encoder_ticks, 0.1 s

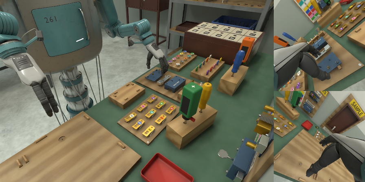R joints 29 36 -27 135 25 -103 43, 424 -209 1005, 0 0 -100, 100 0 0, 96, tips 15 -12 123, 21 106 124, 4 106 125. L joints -14 20 8 128 13 -73 15, 360 330 856, -1 0 -100, -99 -16 1, 75, tips 15 -2 125, 21 -91 126, 4 -92 125. Torso joints 364. Base. Camera 884 -252 1317, -60 51 -61, 67 75 -3
2374,2454,1746,3581,2329,871,2543,96,15,-12,123,21,106,124,4,106,125,1884,2270,2142,3501,2195,1214,2220,75,15,-2,125,21,-91,126,4,-92,125,364,0,0,2048

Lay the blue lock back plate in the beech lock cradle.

2374,2454,1746,3581,2329,871,2543,96,15,-12,123,21,106,124,4,106,125,1877,2261,2133,3477,2179,1249,2217,73,15,-3,125,21,-92,126,4,-91,125,364,0,0,2048
